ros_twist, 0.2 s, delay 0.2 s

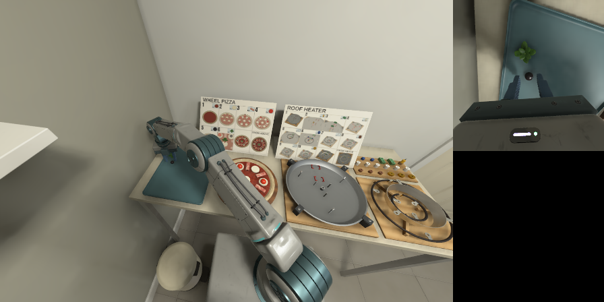R 504 541 34, -1 -1 -100, 29 -96 1, 35. Base. Head 8 46. Camera 3 161 673, 68 9 -72, 13 -99 0

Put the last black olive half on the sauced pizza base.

twist: {linear: {x: 0.000, y: 0.002, z: -0.010}, angular: {x: 0.00, y: 0.00, z: 0.00}}
gripper: {position: 0.035}
cmd_vel: {linear: {x: 0.000, y: 0.000}, angular: {z: 0.00}}
head: {pan: 0.00, tilt: 0.00}
